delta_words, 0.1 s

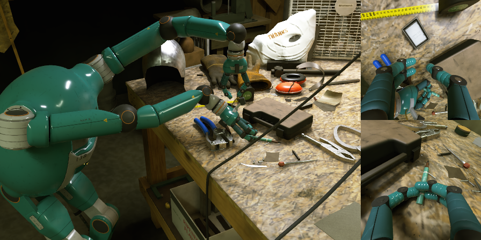R 236 700 1131, 76 58 -31, -21 -23 -95, 0, tips 0 -10 130, 12 -2 129, -12 14 132. L 181 608 1297, 0 100 1, 100 0 6, 20, tips 0 19 145, 12 -18 146, -12 -18 146. Camera 711, -2 48 88, 100 4 0

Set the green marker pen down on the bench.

R down 2 near 1 tipaway 0 open 12t500492500i500510500m500509501 L right 0 open 1t500500500i500500500m500500500
